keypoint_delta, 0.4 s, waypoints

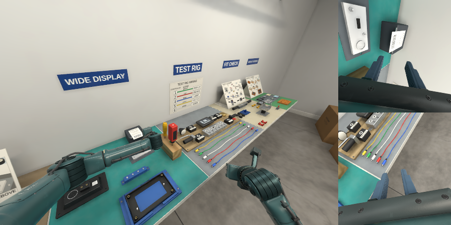R 284 455 323, 20 70 69, 96 0 -28, 30. L -150 462 557, -42 49 76, -24 -87 42, 51. Base. Camera 606, 0 48 88, 100 0 0

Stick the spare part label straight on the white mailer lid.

R500500500 L484537534479486491480490499
